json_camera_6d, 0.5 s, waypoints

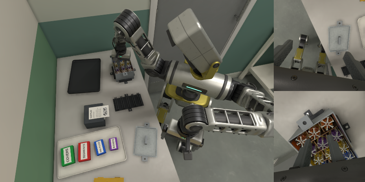R -98 -168 1117, -1 58 82, -100 -9 5, 34. L 158 196 642, -1 58 82, -92 -32 21, 110. Base. Camera 934, 1 -58 -81
{"right": {"position": [-0.098, -0.168, 1.117], "rotation": [-0.099, 0.811, -0.576, -0.995, -0.086, 0.050], "gripper": 0.034}, "left": {"position": [0.158, 0.196, 0.642], "rotation": [-0.386, 0.749, -0.539, -0.923, -0.322, 0.213], "gripper": 0.110}, "base": [0.000, 0.000, 0.000]}

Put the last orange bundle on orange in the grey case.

{"right": {"position": [-0.105, -0.174, 1.119], "rotation": [-0.102, 0.811, -0.577, -0.995, -0.093, 0.045], "gripper": 0.034}, "left": {"position": [0.159, 0.195, 0.642], "rotation": [-0.386, 0.748, -0.540, -0.922, -0.321, 0.214], "gripper": 0.110}, "base": [0.000, 0.000, 0.000]}
